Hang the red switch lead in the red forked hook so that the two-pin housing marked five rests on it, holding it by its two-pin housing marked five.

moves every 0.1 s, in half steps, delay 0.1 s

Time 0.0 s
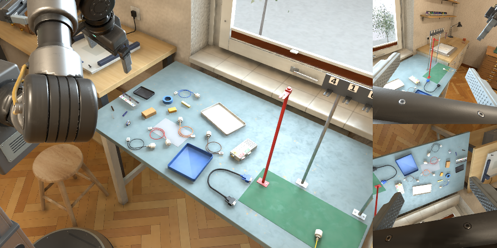C543 R451605428494590543421470553110e454573339 L389601491598507482482509402110e283616548

hold
R505500504502498501500
R510500511506498501500
R522504528513494501500
R535506543519490502497
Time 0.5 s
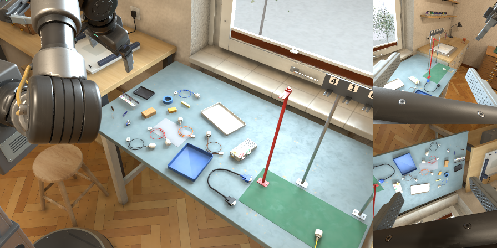C543 R453605430494589546420468551110e455574339 L388601491598507482482509402110e283616548

R548510559527488504500
R556512570533488504496
R558518575536490503500
R557522577538494504495
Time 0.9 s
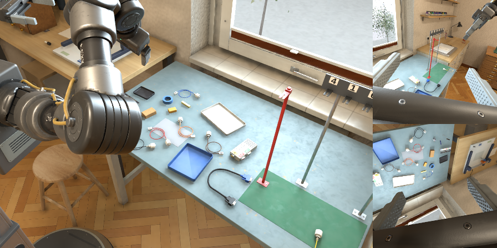C543 R462607442486578561417457537103e467585343 L389601491598507482482509402110e283616548

R549524571536498503500
R542522563532500502500
R535522558530502503493e552600539
R531524556528502502500e530578520
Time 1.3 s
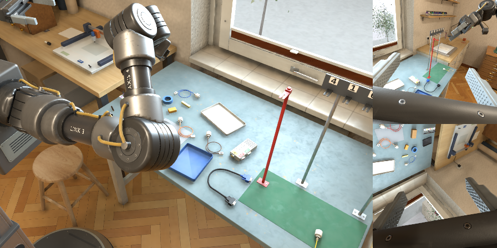C543 R472612456483561577418448524092e482604350 L389601491598507482482509402110e283616548

R528526555525504503500e500534491
R528530550523508502492
R530538555527512504500
R533548568531514505491
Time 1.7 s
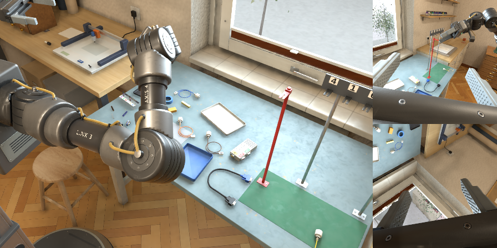C543 R479618467485547587420443517083e485615351 L389601491598507482482509402110e283616548

R538560577532520506500
R537570578530524507490
R532576574525528507500
R526578569521530507491
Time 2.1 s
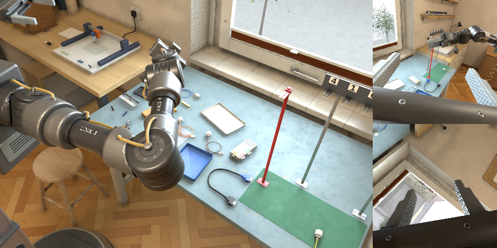C543 R486630482496528596425436515064e486618352 L389601491598507482482509402110e283616548

R519584568516532507500
R514588566512534508492
R509594561506534507500
R506598558501534507493
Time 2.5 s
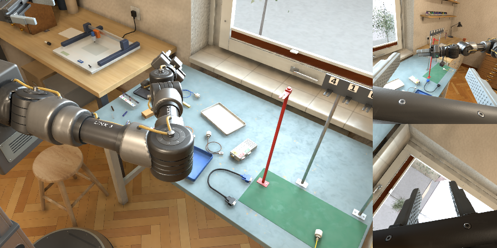C543 R490647496516518597433430524047e493626365 L389601491598507482482509402110e283616548

R501598555497534507500
R496598553492534507494
R488602550489532506500
R485604546485530504496e492588604
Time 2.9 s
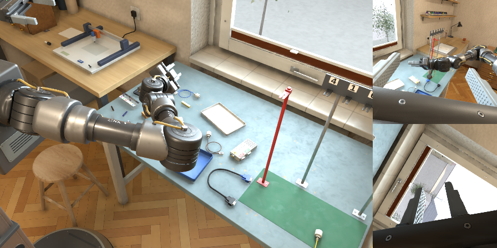C543 R490667508536523590443428541034e497641383 L389601491598507482482509402110e283616548

R483604543482528505500e483584600
R478604543480528504500e474582600
R474604539477526503500
R468602536475524502500
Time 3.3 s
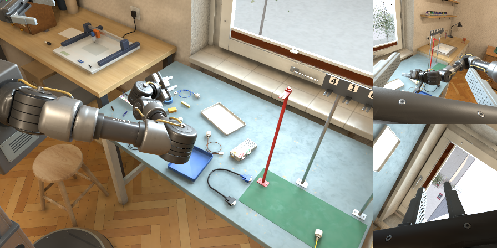C543 R486689516552535578455433559030e494659404 L389601491598507482482509402110e283616548

R464602534473520501500
R461602533473520501500
R460602530471518500500
R454600528471516502500
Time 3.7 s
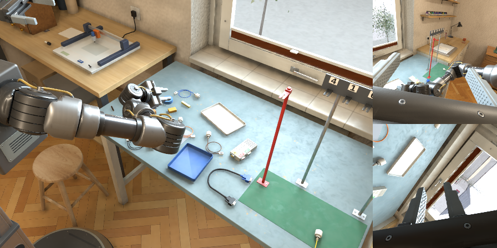C543 R479710523562548562465445576030e485671423 L389601491598507482482509402110e283616548

R450600523469514501500
R448596522470512499500
R444596523470512497500
R441594519470510497500
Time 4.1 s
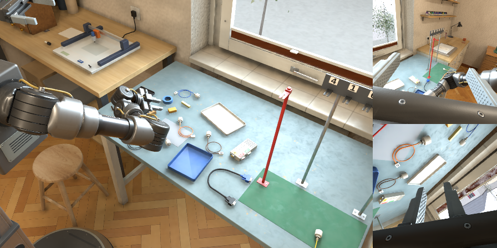C543 R469730529567560545473463589030e471684437 L389601491598507482482509402110e283616548

R435590517470508499500
R434588514470508499500
R432582513472508498500
R434574509475506497500
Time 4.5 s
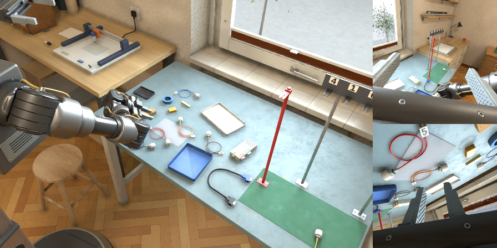C543 R456749532570566526479484596030e452693449 L389601491598507482482509402110e283616548

R443560509479504497500
R451548506483502499500
R463536503489502499500
R478522501494502499500
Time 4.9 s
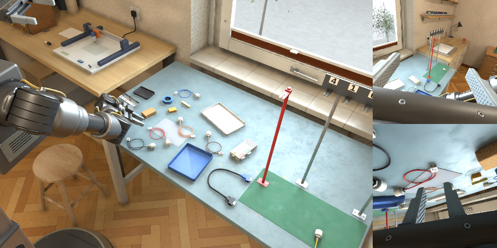C543 R445761534572568515482498598030e434697458 L388601491598507482482509402110e283616548

R489512499
hold
hold
hold
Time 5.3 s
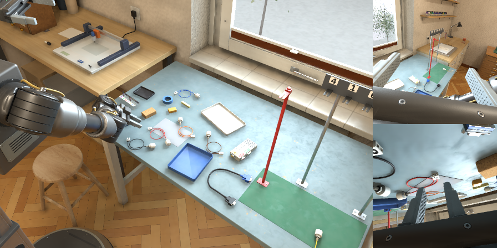C543 R443763534572568513482500598030e428697460 L389601491598507482482509402110e283616548

R504502502
R510506502
R520512505499500502500
R528516506
R530520507
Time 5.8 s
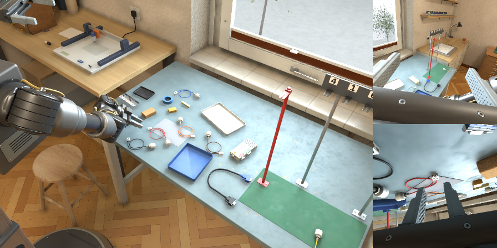C543 R445764534572568513482500598030e428697460 L389601491598507482482509402110e283616548

R530522507500498500500
R527520508
R523518506
R516516503
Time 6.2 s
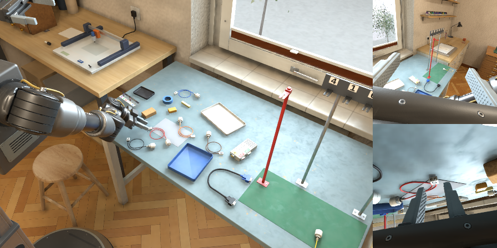C543 R451769536572568513482500598030e427696461 L389601491598507482482509402110e283616548

R511516501
R504512500
R502506501
hold
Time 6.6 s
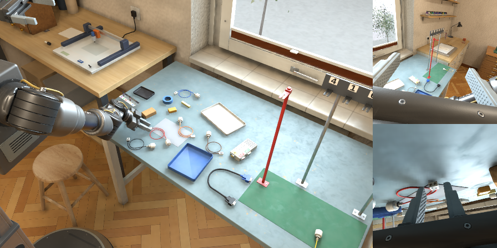C543 R453772536572568513482500598030e424696462 L389601491598507482482509402110e283616548

hold
R500500500
hold
R500500500500500500470
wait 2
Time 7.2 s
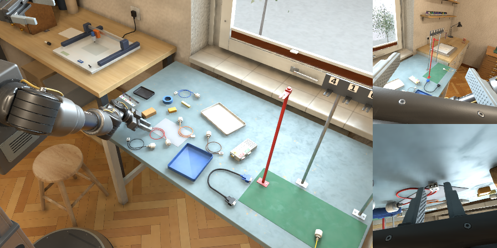C543 R454772536572569513482500598030e424696463 L389601491598507482482509402110e283616548

R500500500
hold
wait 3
R500500500e515490507
Re521484512
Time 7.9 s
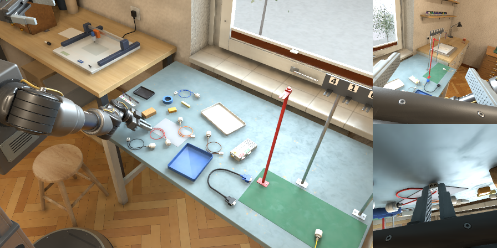C543 R454772536572568513482500598013e424696463 L389601491598507482482509402110e283616548

Re518480515
Re508478517
Re501476522
Re495476524
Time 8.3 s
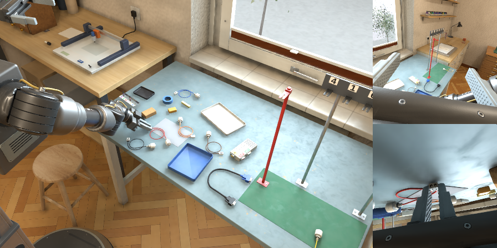C543 R454772536572568514481500598013e427692465 L389601491598507482482509402110e283616548

Re488474527
Re480474530
Re471474531
Re463476529
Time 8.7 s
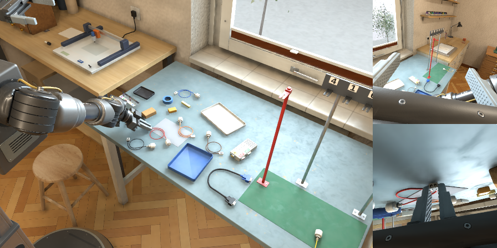C543 R453772536572568514481500598013e425687471 L389601491598507482482509402110e283616548

Re453478527
Re444482523
R500498500e446486517
R500492500504504502500e466488513
